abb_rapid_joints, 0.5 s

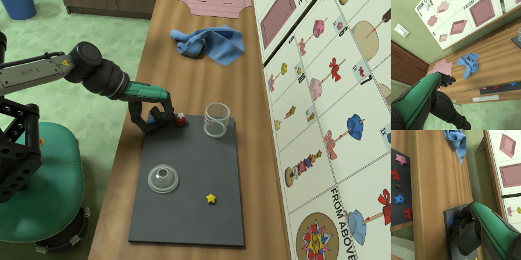R joints 28 70 -55 111 8 -51 40, 476 -368 8, 16 -48 -86, 96 29 2, 0, tips 18 40 103, 20 51 104, 6 43 70, -10 40 62, -21 40 56. L joints 36 3 -43 121 -2 -114 42, 431 -8 208, 0 0 -100, -100 0 0, 96, tips 15 12 123, 21 -106 124, 4 -106 125, -13 -107 122, -28 -104 102. Torso joints 277. Camera 369 -799 538, 26 59 -76, 94 -33 6
T_ROB_R: MoveAbsJ [27.6,70.4,-55.2,110.8,8.4,-51.1,39.9], vmax, fine, tool0;
T_ROB_R: g_MoveTo 0.0;
T_ROB_R: Set_thumb [18.1,39.7,103.4];
T_ROB_R: Set_index [19.7,51.4,104.3];
T_ROB_R: Set_middle [6.0,43.5,69.7];
T_ROB_R: Set_ring [-9.8,40.2,62.3];
T_ROB_R: Set_little [-20.9,39.5,55.9];
T_ROB_L: MoveAbsJ [36.2,2.8,-42.5,120.5,-2.2,-114.2,41.6], vmax, fine, tool0;
T_ROB_L: g_MoveTo 96.0;
T_ROB_L: Set_thumb [15.0,12.0,123.1];
T_ROB_L: Set_index [21.1,-105.7,124.2];
T_ROB_L: Set_middle [4.0,-106.2,125.3];
T_ROB_L: Set_ring [-12.6,-106.9,121.5];
T_ROB_L: Set_little [-28.1,-104.4,102.2];
Set_torso [276.7];

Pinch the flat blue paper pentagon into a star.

T_ROB_R: MoveAbsJ [27.6,70.3,-55.2,110.6,8.4,-51.0,39.8], vmax, fine, tool0;
T_ROB_R: Set_thumb [17.2,42.7,106.1];
T_ROB_R: Set_index [18.9,50.4,107.5];
T_ROB_R: Set_middle [6.0,43.5,74.2];
T_ROB_R: Set_ring [-9.8,40.2,66.0];
T_ROB_R: Set_little [-20.9,38.7,59.5];
T_ROB_L: MoveAbsJ [36.3,2.7,-42.5,120.3,-2.2,-114.2,41.6], vmax, fine, tool0;
